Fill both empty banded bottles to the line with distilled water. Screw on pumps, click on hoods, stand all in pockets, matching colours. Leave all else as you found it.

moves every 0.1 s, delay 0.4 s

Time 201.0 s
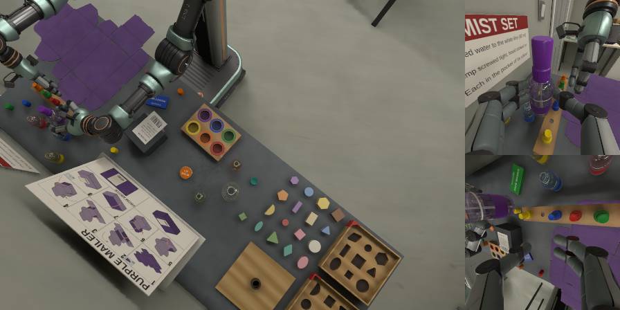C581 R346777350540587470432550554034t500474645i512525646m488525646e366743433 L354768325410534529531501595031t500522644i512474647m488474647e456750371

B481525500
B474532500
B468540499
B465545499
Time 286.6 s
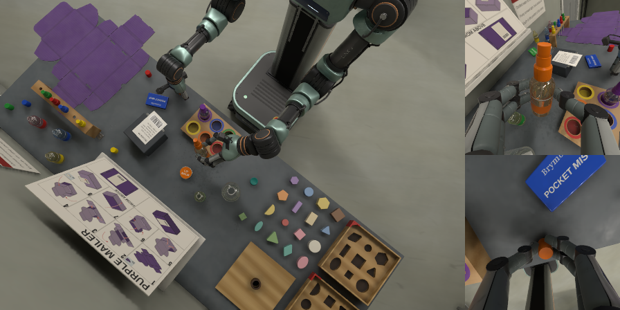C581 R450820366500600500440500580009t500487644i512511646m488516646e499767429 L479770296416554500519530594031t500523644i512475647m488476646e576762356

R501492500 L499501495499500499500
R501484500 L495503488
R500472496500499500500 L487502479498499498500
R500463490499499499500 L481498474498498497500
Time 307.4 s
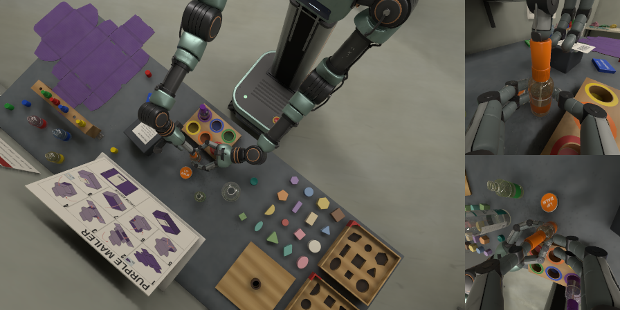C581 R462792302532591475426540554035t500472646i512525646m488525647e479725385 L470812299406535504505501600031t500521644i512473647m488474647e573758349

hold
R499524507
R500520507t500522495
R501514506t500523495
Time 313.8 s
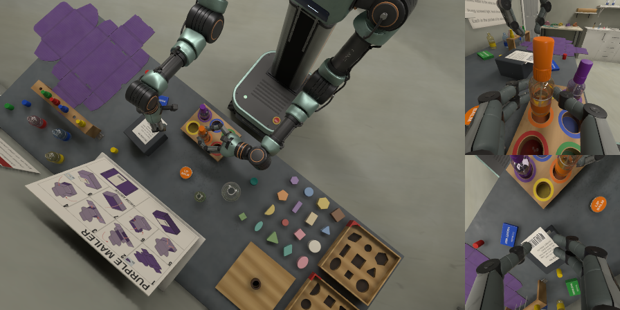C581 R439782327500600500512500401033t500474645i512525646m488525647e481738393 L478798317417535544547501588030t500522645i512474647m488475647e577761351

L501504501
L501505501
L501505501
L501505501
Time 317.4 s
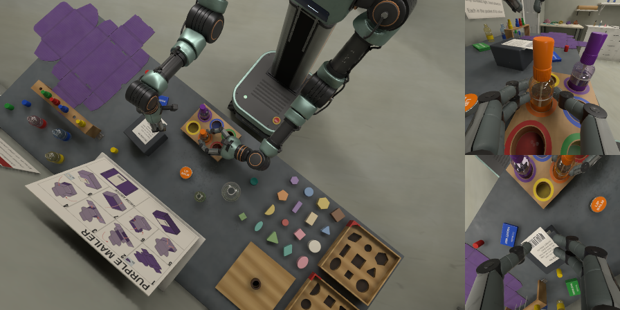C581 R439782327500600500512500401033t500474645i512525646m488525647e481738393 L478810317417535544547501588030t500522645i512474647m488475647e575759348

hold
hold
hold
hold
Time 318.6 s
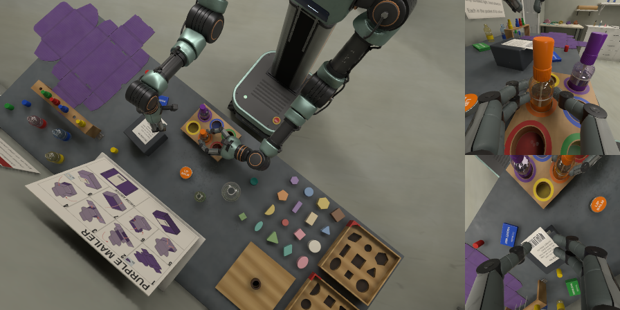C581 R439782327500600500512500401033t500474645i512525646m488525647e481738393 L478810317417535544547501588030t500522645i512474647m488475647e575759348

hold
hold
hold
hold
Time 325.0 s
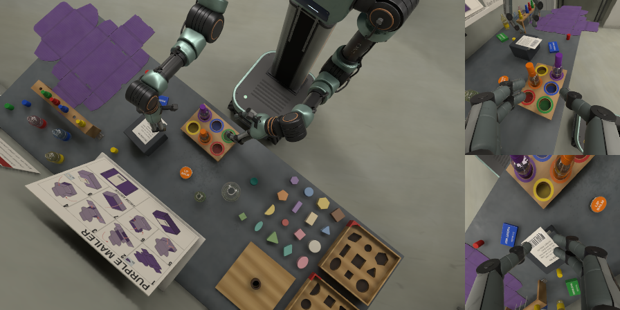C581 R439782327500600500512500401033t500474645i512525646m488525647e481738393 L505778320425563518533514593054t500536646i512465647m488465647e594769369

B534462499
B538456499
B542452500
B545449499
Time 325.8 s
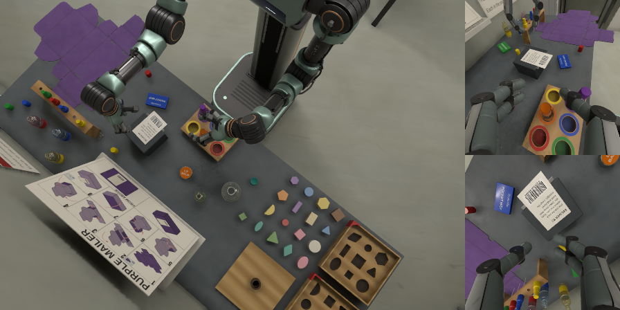C581 R404782325500600501512501401033t500474645i512525646m488525647e450737391 L470778318424563518533514593054t500536646i512465647m488465647e563769367

B545448499
B541453500
B537458500
B534462500
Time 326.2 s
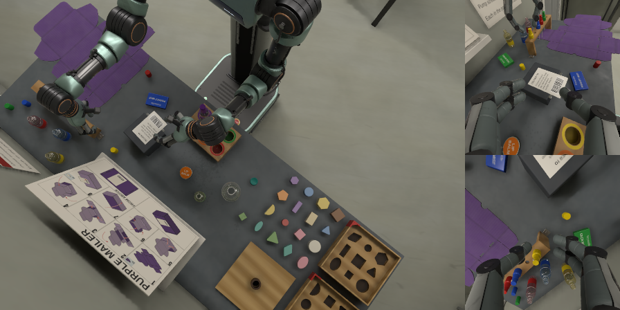C581 R374782324500600501511501401033t500474645i512525646m488525647e421738390 L440778317425563518534513593054t500536646i512465647m488465647e534769365

B528469499
B522475499
B515482500
B508490500
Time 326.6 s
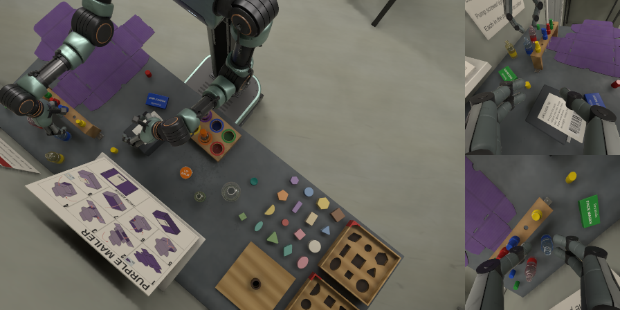C581 R345782323500600500511500401033t500474645i512525646m488525647e389738388 L412778316425563518534513593054t500536646i512465647m488465647e502769364

hold
hold
hold
hold
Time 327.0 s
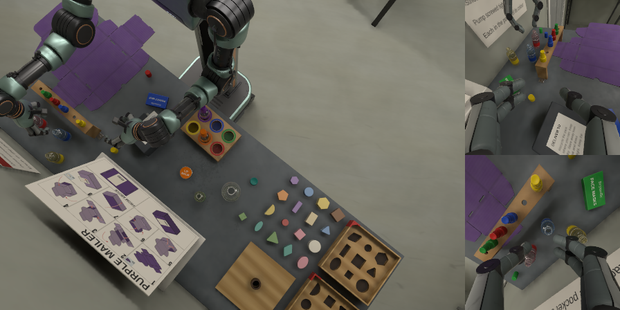C581 R334782322500600500511500401033t500474645i512525646m488525647e378738388 L401778315425563518534513593054t500536646i512465647m488465647e491769364

hold
hold
hold
hold
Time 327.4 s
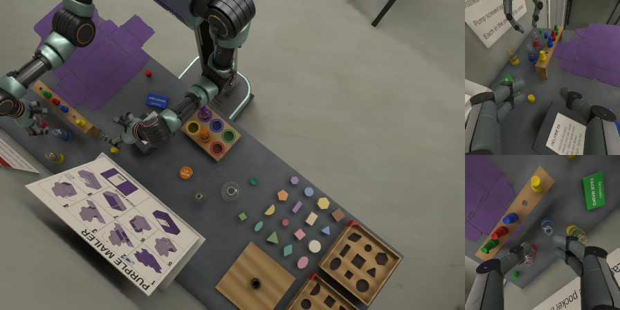C581 R336782322500600500511500401033t500474645i512525646m488525647e378738388 L402778315425563518534514593054t500536646i512465647m488465647e491769363

hold
hold
hold
hold
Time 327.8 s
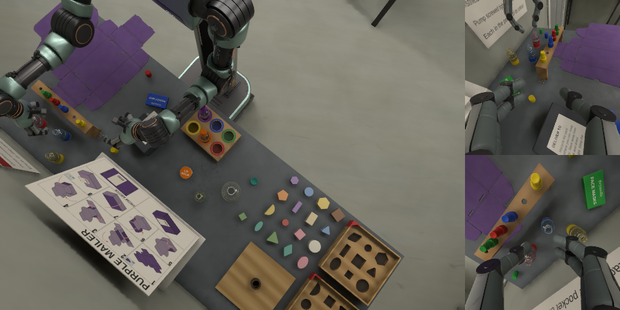C581 R335782322500600500511500401033t500474645i512525646m488525647e378738388 L401778315425563518534513593054t500536646i512465647m488465647e491769363

hold
R501502500
R502505499
R503510498
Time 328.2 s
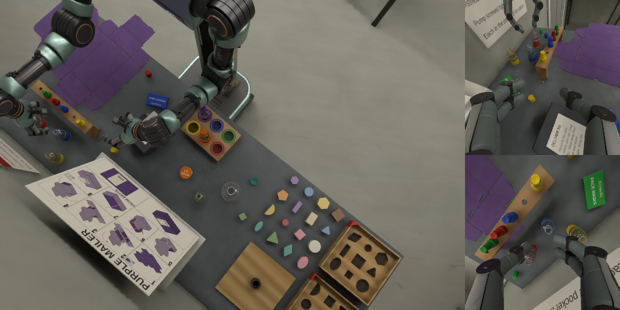C581 R335782322500600500511500401033t500474645i512525646m488525647e378738388 L401778315425563518534513593054t500536646i512465647m488465647e491769363

R504514497499499500500
R503513497
R502509498
hold
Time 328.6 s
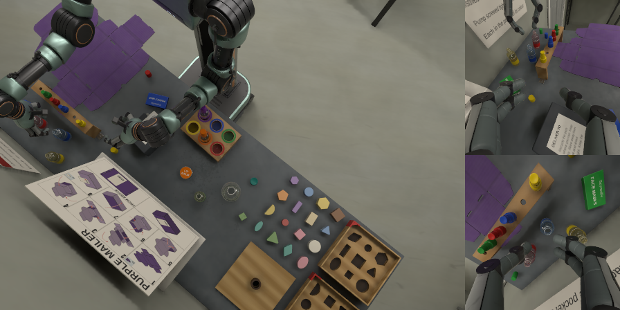C581 R336784321500600500511500401033t500474645i512525646m488525647e378738388 L401778315425563518534513593054t500536646i512465647m488465647e491769363

hold
hold
hold
hold
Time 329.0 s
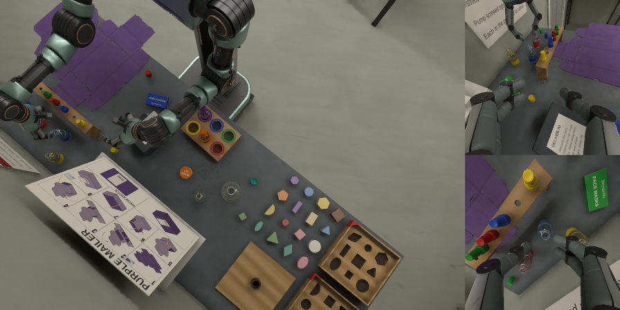C581 R336789320500600500512500401033t500474645i512525646m488525647e379738388 L401778315425563518534513593054t500536646i512465647m488465647e491769363

hold
R501499501
hold
hold
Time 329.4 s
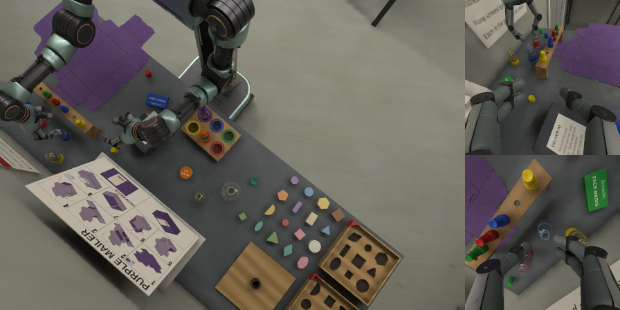C581 R336789320500600500512500401033t500474645i512525646m488525647e379738388 L401778315425563518534513593054t500536646i512465647m488465647e491769363

hold
hold
hold
hold
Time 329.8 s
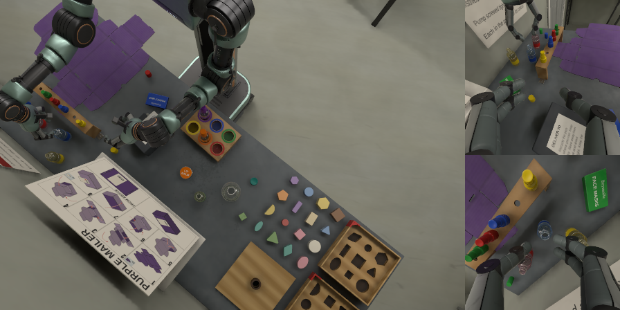C581 R336789320500600500512500401033t500474645i512525646m488525647e379738388 L401778315425563518534513593054t500536646i512465647m488465647e491769363

hold
hold
hold
hold
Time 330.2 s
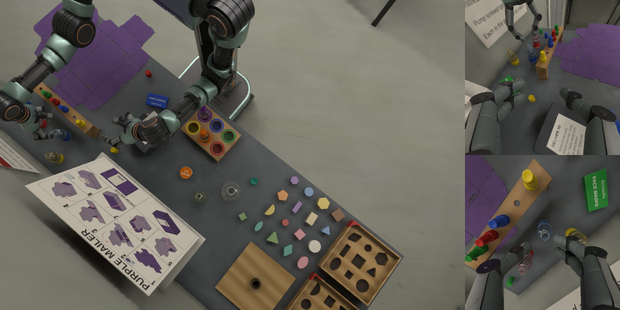C581 R336789320500600500512500401033t500474645i512525646m488525647e379738388 L401778315425563518534513593054t500536646i512465647m488465647e491769363

hold
hold
hold
hold
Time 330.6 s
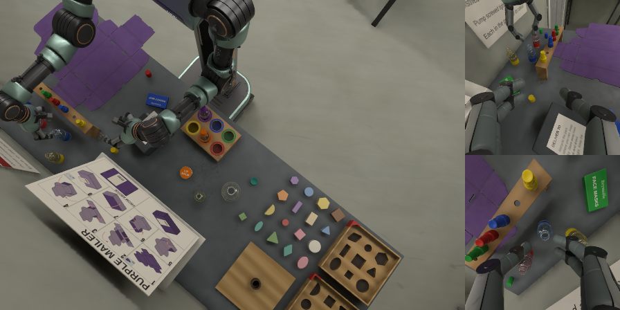C581 R336789320500600500512500401033t500474645i512525646m488525647e379738388 L401778315425563518534513593054t500536646i512465647m488465647e491769363

R501505501
R500513500
R500522500
R500526500500500500500t500504500i500496500m500496500
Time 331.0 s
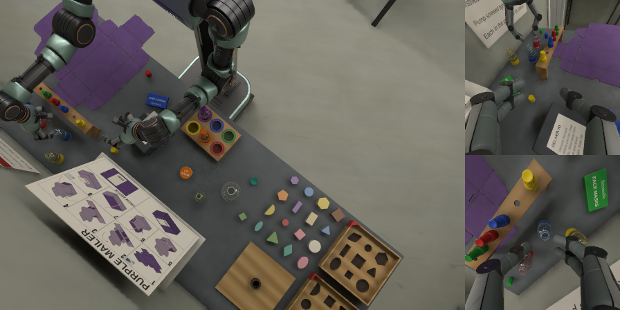C581 R336789320500600500512500401033t500474645i512525646m488525647e379738388 L401778315425563518534513593054t500536646i512465647m488465647e491769363

R500522501t500505500m500495500
R500515501t500505500i500496500m500495500
R501506501t500505500i500496500m500495500
Rt500505500i500496500m500495500
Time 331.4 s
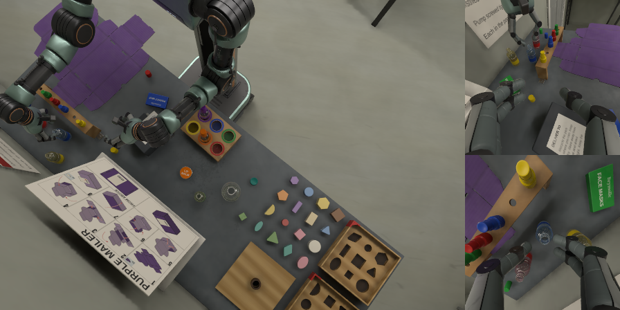C581 R336795320500600500512500401033t500474645i512525646m488525647e378737388 L401778315425563518534513593054t500536646i512465647m488465647e491769363

Rt500505500i500496500m500495500
R501499501t500505500i500496500m500495500
Rt500505500i500496500m500495500
Rt500505500i500496500m500495500
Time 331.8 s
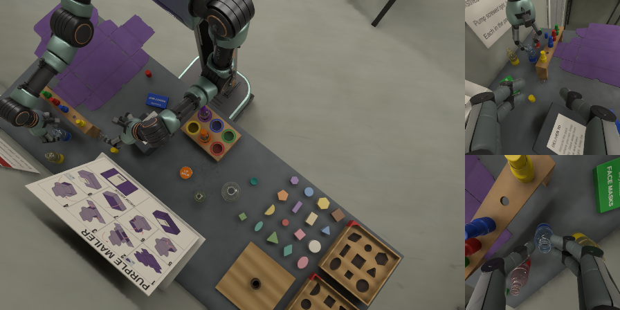C581 R336801320500600500512500401020t500482645i512519646m488518647e378737388 L401778315425563518534513593054t500536646i512465647m488465647e491769363

Rt500499500i500495500m500500499
R501499502t500504499i500498500m500497499
Rt500510496i500494498m500492497
Rt500514494i500493497m500490497
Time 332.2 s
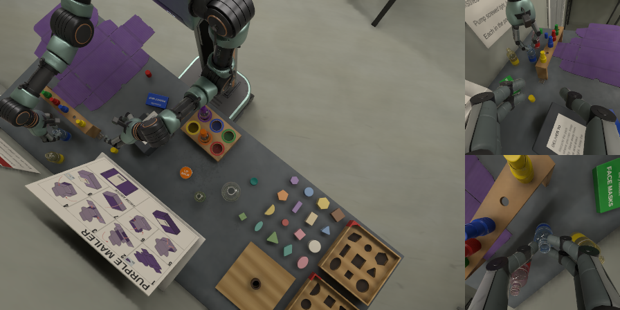C581 R336801319500600500512500401012t500486646i512515646m488514647e378737388 L401778315425563518534513593054t500536646i512465647m488465647e491769363

Ri500492496m500490496
Ri500491496m500490496
Rt500512495
R501496501
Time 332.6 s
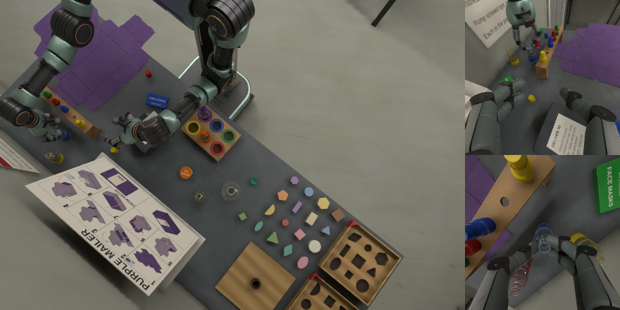C581 R336801320500600500512500401009t500487645i512514647m488513647e378737388 L401778315425563518534513593054t500536646i512465647m488465647e491769363

R501491501 L500499501499500500500
R501481500
R502471499499500499500
R509467492497499497500t500513494m500489496 L501499501
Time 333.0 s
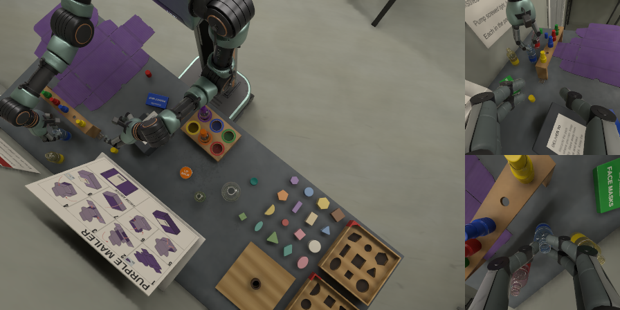C581 R336801320500600500512500401008t500488645i512514646m488513646e378737388 L401778315425563518534513593054t500536646i512465647m488465647e491769363

R520470481495497493500t500514494i500489496m500488496
R529476472492496491500t500516493i500488495m500487495
R532480468491496489500t500517492i500487495m500486495
R533483468490496489500
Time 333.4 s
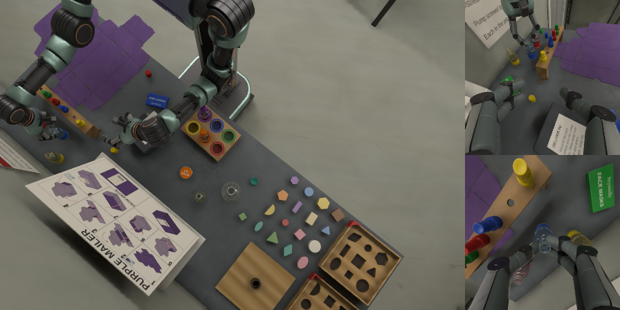C581 R337792318502600498512498401008t500488645i512514646m488513646e378737387 L401778315425563518534514593054t500536646i512465647m488465647e491769364

R534482468490496488500
R532484471490496489500
R530484473490497490500
R524487480492497492500
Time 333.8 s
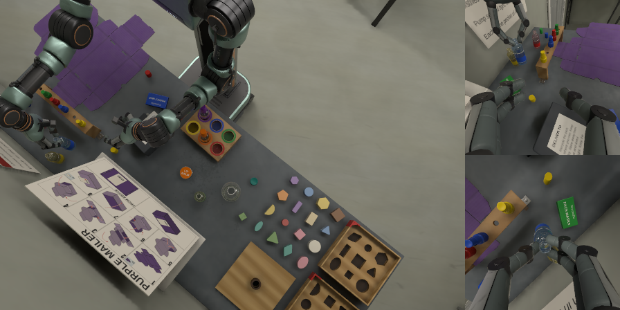C581 R350783305517598487517484403008t500488645i512514646m488513647e380731382 L401778315425563518534514593054t500536646i512465647m488465647e491769364

R516491487494498495500
R509494494497499497500
R505497499
hold
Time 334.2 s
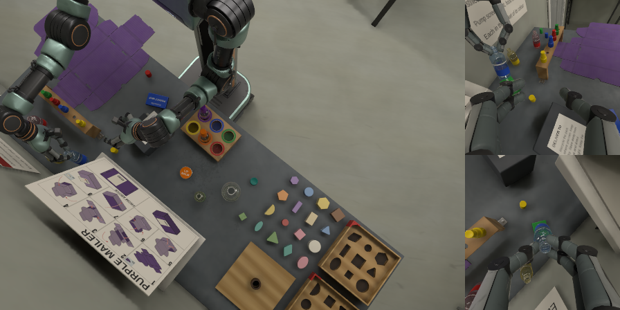C581 R363777293531592476518470406008t500488645i512514646m488513647e381726379 L401778315425563518534514593054t500536646i512465647m488465647e491769364

R500498502499500500500
R500499502
hold
hold
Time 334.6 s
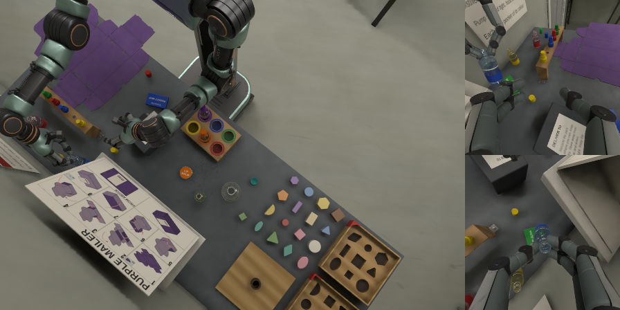C581 R365776291533591474518467407008t500488645i512514646m488513647e381725378 L401778315425563518534514593054t500536646i512465647m488465647e491769364

hold
B497498500
B487491500
B474481501
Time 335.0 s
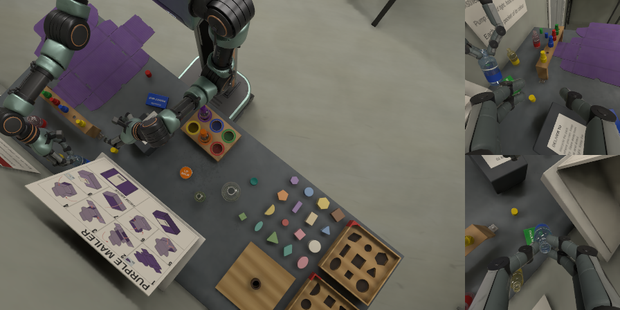C581 R365776291533591474518466408008t500488645i512514646m488513647e381725378 L401778315425563518534514593054t500536646i512465647m488465647e491769364

B462471501
B457467501
B456467501
B464473501
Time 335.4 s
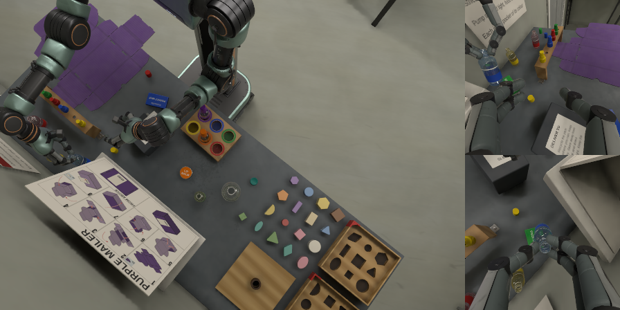C581 R365777295533591475518467407008t500488645i512514646m488513647e381725384 L402779319425563518534513593054t500536646i512465647m488465647e491769370

B476482501
B489492500
hold
hold
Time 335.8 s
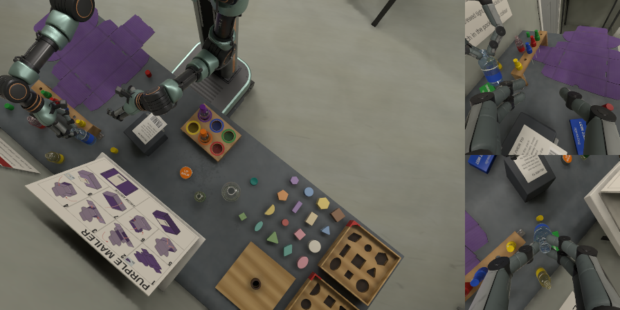C581 R366775321534590473519466408008t500488645i512514646m488513647e382725405 L402777345425563517534515593054t500536646i512465647m488465647e492769391

hold
hold
hold
hold
